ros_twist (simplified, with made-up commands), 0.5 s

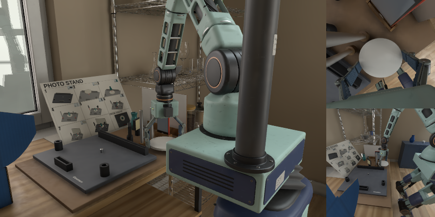R 397 -170 774, 1 0 -100, -47 -88 -1, 128. Base. Camera -255 569 1189, 64 -72 -26, -75 -66 -1

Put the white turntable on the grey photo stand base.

twist: {linear: {x: -0.009, y: 0.061, z: 0.106}, angular: {x: 0.00, y: 0.00, z: -0.15}}
gripper: {position: 0.122}
cmd_vel: {linear: {x: 0.000, y: 0.000}, angular: {z: 0.000}}
